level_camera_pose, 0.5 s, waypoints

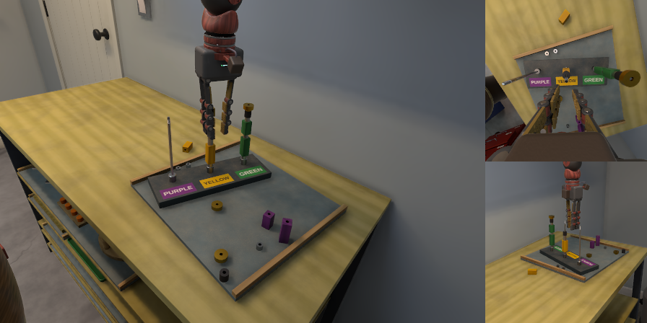R -37 309 619, 0 100 0, 87 0 48, 27. Base. Camera 496, 4 54 84, 100 -8 0
R491577405500600500587500548027 B500500500

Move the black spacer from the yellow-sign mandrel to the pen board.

R486577414500600500587500548027
